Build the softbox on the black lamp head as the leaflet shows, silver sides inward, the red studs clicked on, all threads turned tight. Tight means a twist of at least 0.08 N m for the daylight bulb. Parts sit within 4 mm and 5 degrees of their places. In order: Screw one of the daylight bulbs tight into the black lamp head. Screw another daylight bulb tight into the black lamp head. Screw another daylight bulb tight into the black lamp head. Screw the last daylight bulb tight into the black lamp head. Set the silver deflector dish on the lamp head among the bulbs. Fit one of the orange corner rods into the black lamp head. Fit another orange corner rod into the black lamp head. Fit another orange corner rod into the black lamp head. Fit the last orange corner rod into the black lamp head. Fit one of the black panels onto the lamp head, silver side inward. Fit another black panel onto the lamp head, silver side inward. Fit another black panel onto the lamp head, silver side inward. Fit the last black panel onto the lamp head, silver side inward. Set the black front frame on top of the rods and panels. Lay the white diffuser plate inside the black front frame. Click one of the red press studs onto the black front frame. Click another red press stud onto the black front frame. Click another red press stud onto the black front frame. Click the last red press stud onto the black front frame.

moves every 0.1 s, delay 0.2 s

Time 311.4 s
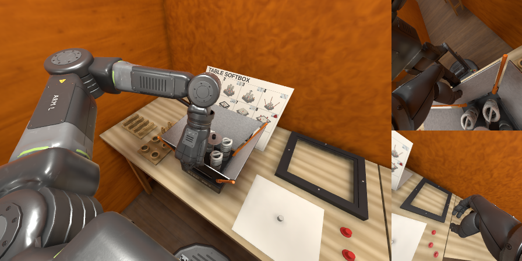C545 R611566286500600500571500570020t515529624i524564625m506564625r490540566l479540559e632545206 L497601317516596522551473582003t515464624i523446626m507445625r490457556l478458551e431543337 E530543

Lt500504500r500502507l501502505
Ll500501503
hold
L498495498r500500502l500500502
L497487496r500500502l500500503
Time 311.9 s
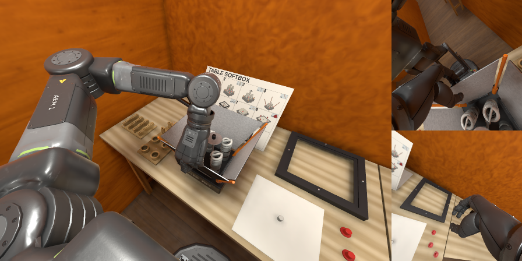C545 R611566286500600500571500570020t515529624i524564625m506564625r490540566l479540559e632545206 L497601317516596522551473582019t515471624i523436626m507436625r490459563l478460556e431543337 E530543

L495477494l500500502
L494470492499500501500r500500502l500500502
L495461494497500502500l501500501
L497452497494499504500e504479496
L500450501492499506500e509477497
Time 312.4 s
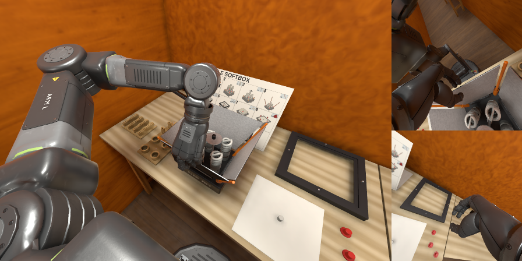C545 R611566286500600500571500570020t515529624i524564625m506564625r490540566l479540559e632545206 L495591314515597521551474582019t515470624i523436626m507436625r490459565l478460559e429539336 E530543

L502455502490500508500
L503467503489500508500
L503480502489500508500
L502491502492500507500
hold
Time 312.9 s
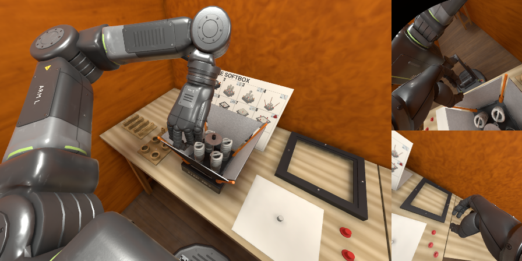C545 R611566286500600500571500570020t515529624i524564625m506564625r490540566l479540559e632545206 L495571314505600505552493585019t515470624i523436626m507436625r490459566l479460559e435532336 E530543

hold
hold
hold
hold
L499499499
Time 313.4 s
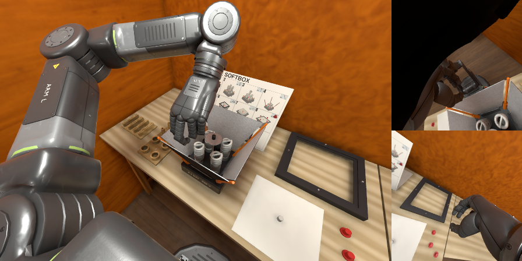C545 R611566286500600500571500570020t515529624i524564625m506564625r490540566l479540559e632545206 L495570314500600500553500585019t515470624i523436626m507436625r490459566l479460559e437532336 E530543

L498500499
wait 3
B500500499
B501496492
B503488480
B505479464
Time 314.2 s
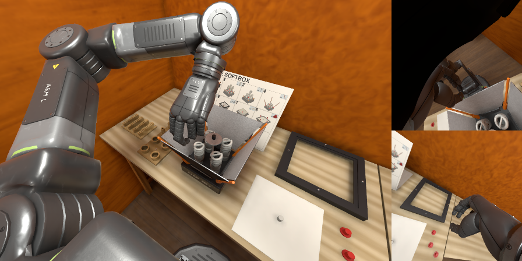C545 R611566286500600500571500570020t515529624i524564625m506564625r490540566l479540559e633545206 L495570314500600500553500585019t515470624i523436626m507436625r490459566l479460559e437532336 E530543

B507471451
L506498497 B509465440
B509461432
B509458427
B509457427
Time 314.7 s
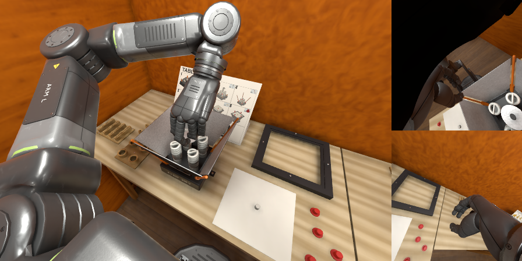C545 R611567286500600500572500570020t515529624i524564625m506564625r490540566l479540559e632545205 L495570314500600500553500585019t515470624i523436626m507436625r490459566l479460559e437532336 E530543

B509459429
B508462433
B507467442
B507473452
B505480465
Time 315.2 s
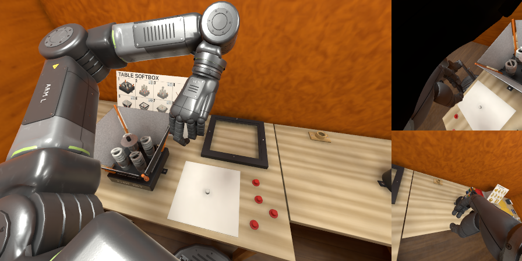C545 R611567286500600500571500570020t515529624i524564625m506564625r490540566l479540559e633545203 L495570314500600500553500585019t515470624i523436626m507436625r490459566l479460559e440532337 E530543

B503489481
hold
hold
hold
hold
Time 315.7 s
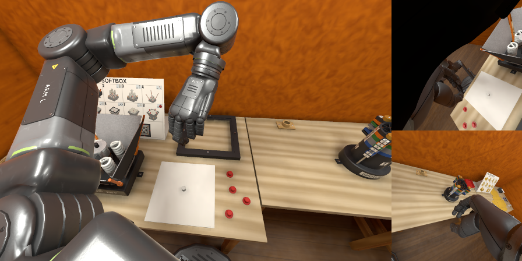C545 R610566287500600500571500570020t515529624i524564625m506564625r490540566l479540559e632545207 L494570314500600500553500585019t515470624i523436626m507436625r490459566l479460559e436532336 E530543

hold
hold
hold
hold
hold
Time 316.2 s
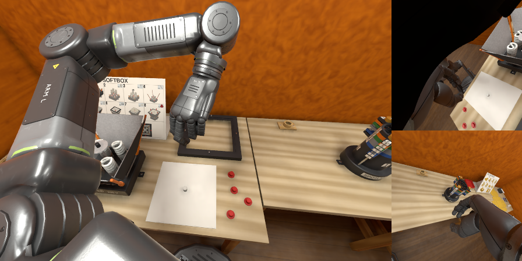C545 R611566286500600500572500570020t515529624i524564625m506564625r490540566l479540559e632545206 L495570314500600500553500585019t515470624i523436626m507436625r490459566l479460559e437532336 E530543

R491502505500498500500t500495500i500505500m500505500 L499500501500492500500t500506501i500495500m500494501
R483505512500496500500t500489500i500511500m500511500 L500502503500482499500t500511501i500489500m500488501
R471510522500493500500t500486500i500514500m500514500 L500506510499469498500t500515500i500486500m500485500
R461513529500491500500t500489500 L500511519499459498500e467511493
R452517535500489500500 L501517530499451497500e463512490
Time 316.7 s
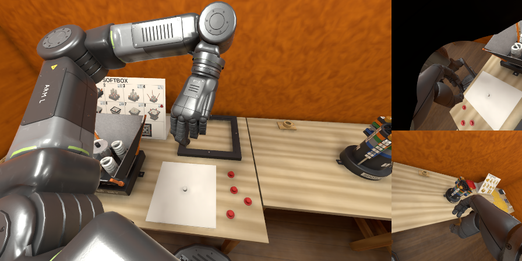C545 R607568290500600500569500572034t515523624i524571625m506571625r490540566l479540559e632545212 L495571315500600500539500592034t515477625i523428626m507428626r490459566l479460559e432534336 E530543

R449519538500488500500i500502500 L503522537500448497500e462514488
R448521539500488500500 L505526543501446497500e463517487
R449523538500488500500 L506528547502446497500e468516487
R451525536501488500500 L507529551502446497500e473515488
R452528535501488500500 L509531553503446498500e479513490
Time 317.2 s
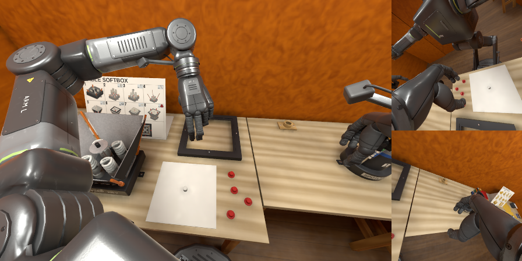C545 R581579309500600499552501585050t515514624i524579625m506579625r490540566l479540559e626547236 L498583334504600502447500585050t515486624i523421626m507420625r490459566l479460559e415541329 E530543

R453530533501488500500 L510531555503448498500e488508494
R453533533501489500500 L511530555503451499500
R455534532501489500500 L511530555503454499500
R455536533500489501500 L512531555504456500500
R456535534500490501500 L512530556504458500500e520496511
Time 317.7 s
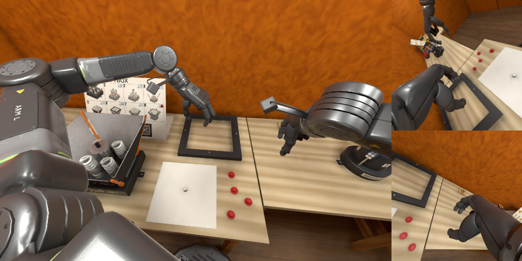C545 R559593325501600499536500593050t515514624i524579625m506579625r490540566l479540559e613554257 L502597360501600508402500521051t515486624i523421626m507420625r490459566l479460559e411545328 E530543

R457535536501491500500 L512530556503460500500e528493514
R459534537501491500500 L510530556503462500500
R460536537501491500500 L510531555503463501500
R463539534501492501500 L509532554503463502500
R468544530501494500500 L509533553503462502500
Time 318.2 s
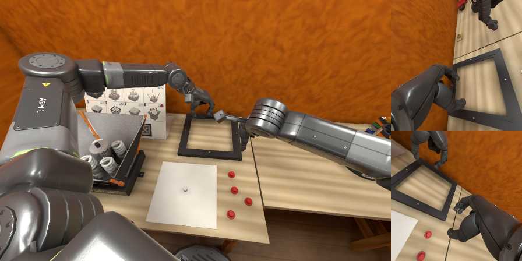C545 R537611343500600499519501598050t515514624i524579625m506579625r490540566l479540559e594563273 L506613388494599509412500453051t515486624i523421626m507420625r490459566l479460559e425543334 E530543

R478545521501496500500 L509534548503460502500e555522515
R488542512501497500500 L508532541503458502500
R496532505 L506528528503460502500
R500522501 L505522516502466503500
R501509499 L504516506501477502500
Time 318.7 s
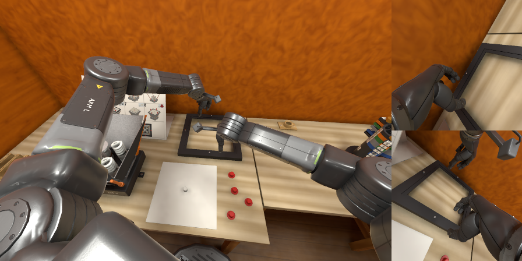C545 R524634354500600499510501599050t515514624i524579625m506579625r490540566l479540559e581574277 L509631413486599504467499406051t515486624i523421626m507420625r490459566l479460559e451553340 E530543

L503511501501487501500
L501506499501494501500
hold
hold
R501499499
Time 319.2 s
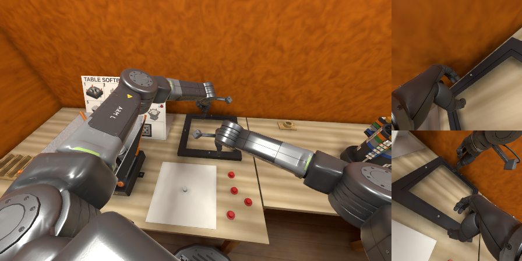C545 R524637355500600499510501599050t515514624i524579625m506579625r490540566l479540559e580575277 L509637415483599501490500401051t515486624i523421626m507420625r490459566l479460559e460558341 E530543

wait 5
R501498498 L501497498
R502498498
hold
hold
hold
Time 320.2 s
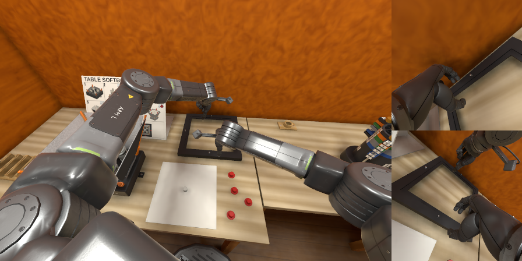C545 R525636355500600499510501599050t515514624i524579625m506579625r490540566l479540559e581575277 L510637415483598502490500401051t515486624i523421626m507420625r490459566l479460559e461557341 E530543

R500505498
R500513498501500500500e497517496
R500519498e496525494
R501521498e495523495
R501518499
R500515499
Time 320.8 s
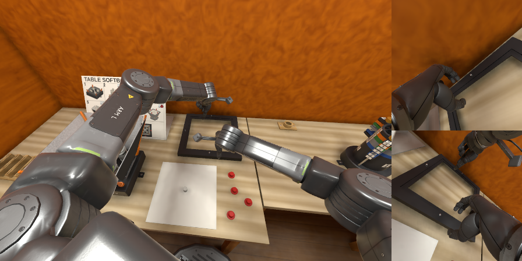C545 R525643354500600500510500599050t515514624i524579625m506579625r490540566l479540559e580582275 L510637415483598502489500401051t515486624i523421626m507420625r490459566l479460559e460557341 E530543

R500510499
R500508498
hold
hold
hold
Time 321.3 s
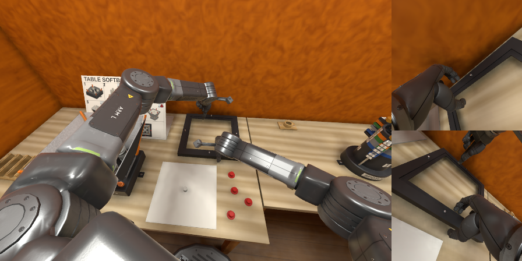C545 R525648355500600500510500599050t515514624i524579625m506579625r490540566l479540559e578585275 L510636415483598502490500401051t515486624i523421626m507420625r490459566l479460559e460557341 E530543

R500497498
R500493498
R500492499
hold
hold
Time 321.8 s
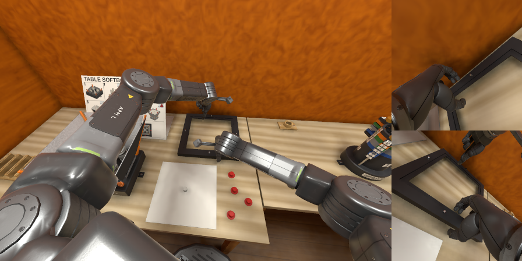C545 R525646355500600500510500599050t515514624i524579625m506579625r490540566l479540559e579584275 L510636415483598502490500401051t515486624i523421626m507420625r490459566l479460559e461557341 E530543

hold
Rt500503500i500497500m500498500
Rt500506500i500495500m500495500
Ri500495500
Rt500505500i500495500m500495500
Rt500504500i500495500m500495500
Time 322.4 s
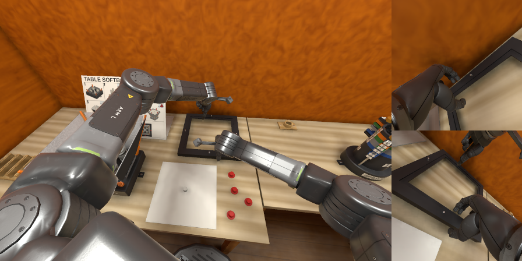C545 R525646355500600500510500599040t515519624i524575625m506574625r490540566l479540559e579584275 L510636415483598502490500401051t515486624i523421626m507420625r490459566l479460559e460557341 E530543

Rt500504500i500495500
Rt500504500i500495500m500495500
Rt500499500i500495500m500495500
Rt500504499i500497499m500499499
Rt501516496i499494498m500495498r500500498l500500499
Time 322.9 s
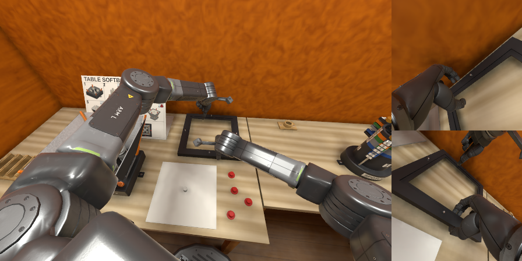C545 R525646355500600500510500599033t515521625i524569626m506569625r490540566l479540559e579584275 L510636415483598502490500401051t515486624i523421626m507420625r490459566l479460559e460557341 E530543

Rt502527492i499490497m499492496r500500497l500500497
Rt503529491i498488496m499489496
Ri498486497m499488496r500500497l501501498
Rt503526492i498486496r500500497l501501498
Rl501501498
Rr500500497l500500498
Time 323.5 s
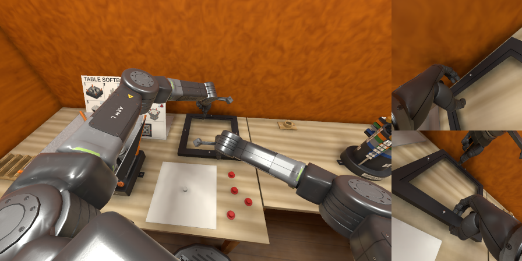C545 R525646355500600500510500599030t515524624i523569625m506569625r490540562l479540556e579584275 L510636415483598502490500401051t515486624i523421626m507420625r490459566l479460559e460557341 E530543

hold
Rr500501497l500500498
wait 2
R500498492r500501498l500501498
R499498486
R499499482
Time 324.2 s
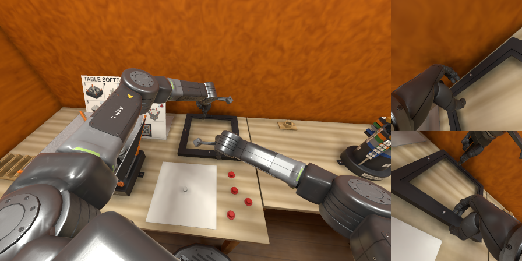C545 R525646354500600500510500599030t515524624i523568625m506569625r490541558l478541552e579584275 L510636415483598502490500401051t515486624i523421626m507420625r490459566l479460559e460557341 E530543

R499499483t502527492r500502499
R499499488
hold
hold
hold
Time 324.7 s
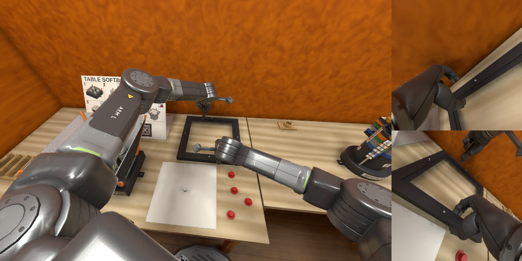C545 R524646348500600500510500599030t515524624i523569625m506569625r490543556l478542551e583584273 L510636415483598502490500401051t515486624i523421626m507420625r490459566l479460559e460557341 E530543

L503505498
L504511498500501500500
L504517498
L501519499e509512498
L501518499
L500515498
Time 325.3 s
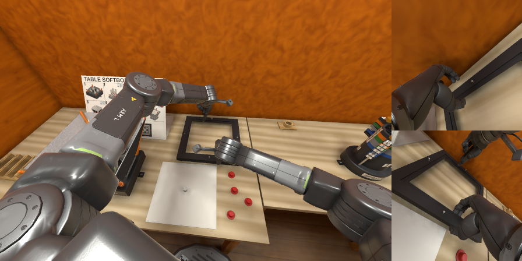C545 R524646348500600500510500599030t515524624i523569625m506569625r490543556l478542551e583584273 L511642415483598501489500401051t515486624i523421626m507420625r490459566l479460559e463561340 E530543

L500510498
L499507499
L500503499
hold
hold
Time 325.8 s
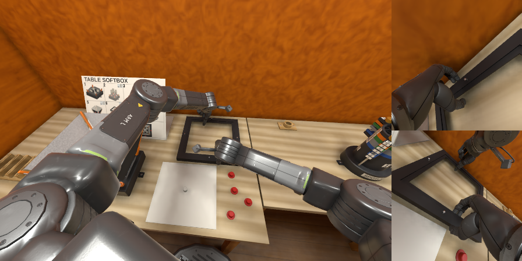C545 R524646348500600500510500599030t515524624i523569625m506569625r490543556l478542551e582585274 L511648415483599502489500401050t515486624i523422625m507420625r490459566l479460559e465565340 E530543

L500498498i501498500
L500494498
L500493498i501498500
hold
hold
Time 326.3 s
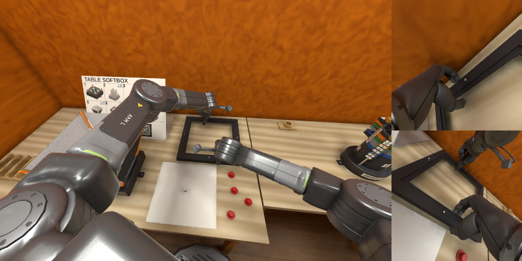C545 R524647348500600500510500599030t515524624i523569625m506569625r490543556l478542551e582585273 L511647415483598502489500401051t515486624i524420625m507420625r490459566l479460559e465564340 E530543

Li500501500
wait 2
Lt500495500i500505500m500505500
hold
Lt500495500i500505500m500505500
Lt500496500i500505500m500505500
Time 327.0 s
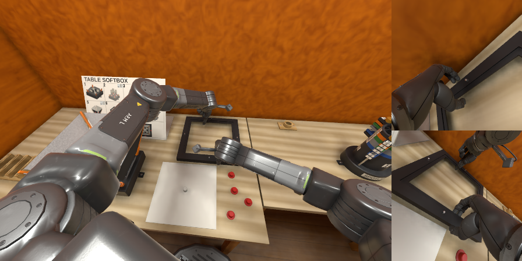C545 R524647348500600500510500599030t515524624i523569625m506569625r490543556l478542551e582585273 L511646415483598502489500401044t515483624i524424625m507424625r490459566l479460559e464564340 E530543

Lt500496500i500505500m500505500
Li500505500m500505500
Lt500496500i500505500m500505500
Lt500501500i500505500m500505500
Lt500499500i499501500m499500500
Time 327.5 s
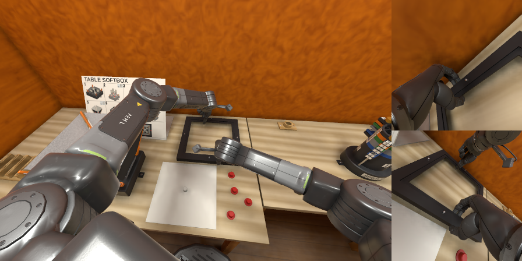C545 R524647348500600500510500599030t515524624i523568625m506569625r490543556l478542551e582585273 L511646415483598502489500401033t515479624i524431626m507431625r490459566l479460559e464564340 E530543

Lt501489498i499505498m499504498r500500499l500500499
Lt502477494i498509497m499508496r500500497l500500497
Lt503472491i498513496m500512495
Lt503474492r500500497
Lt502474492i499514496m500512496r500500497l501499498
Ll501499498
Lr499500497l500499498
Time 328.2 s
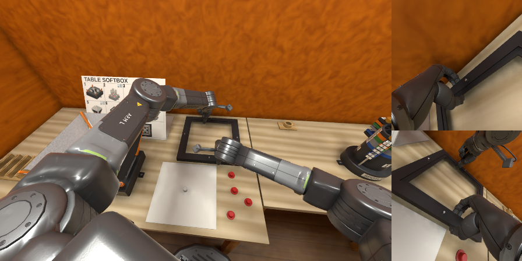C545 R524647348500600500510500599030t515524624i523568625m506569625r490543556l478542551e582585273 L511647415483598502489500401030t515477624i523432625m507432625r491459563l479460556e464564340 E530543

hold
Lr500500497l500500498
hold
R500497499 L500497498r500499497l500499498
R500491499 L500491498
R500484498 L500483498
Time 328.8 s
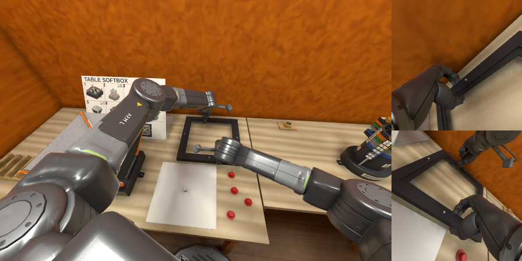C545 R524646348500600500510500599030t515524624i523568625m506569625r490543556l478542551e582584273 L511646415483598502489500401030t515477624i524432625m507432625r490459557l478459552e464564340 E530543

R500476496 L500475496500501500500
R499471493500501500500 L499470493r500499499l500500499e489479502
R496463488 L497463489e483473501
R495458484 L496458485e479469499
R494456483 L495455483500501500500
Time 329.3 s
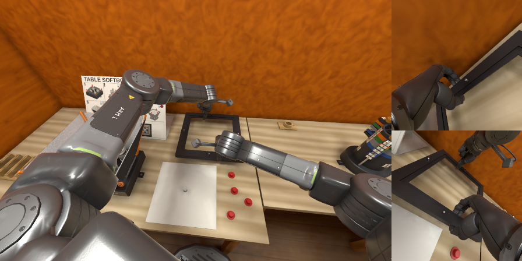C545 R523635346500600500511500599030t515524624i523569625m506569625r490543556l478542551e585579274 L510635413483598502488500401030t515477624i524432625m507432625r490458556l478458551e459555341 E530543

R494456484t501526492m500488496e504482502 L495455484
R494456485 L495455485
R494455487500501500500 L495454488
R494455489 L495454489
R493454490 L495453490500501500500e486479494
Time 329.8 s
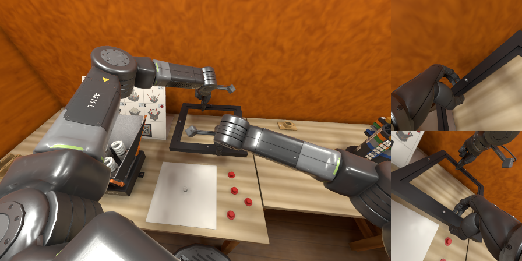C545 R520611338500600501512499599030t514524624i523569625m506569625r490543556l478542551e587569276 L508611405483599502487500401030t515477624i524432625m507432625r490458556l478458551e448542339 E530543

R493454490 L494453490e487478493
R493455490e495462504 L494454490e488479493
R493457490e496451501 L494456490e489482493
R494460491e496449498 L495460491e491484493
R495470493499501500500e495462497 L496470493e496492497
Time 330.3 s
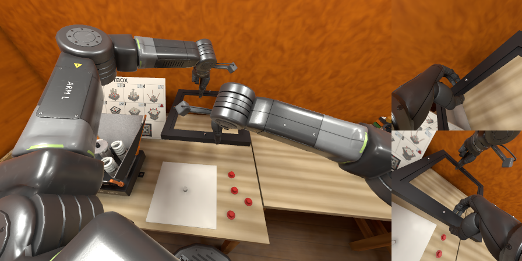C545 R517591335500600501512499599030t514524624i523569625m506569625r490543556l478542551e586552277 L505591402483599503486500401030t515477624i524432625m507432625r490458556l478458551e442531336 E530543

R497479495e496474498 L498478495500501500500e496493497
R499490497e499488498 L499489497
R500495498
hold
hold
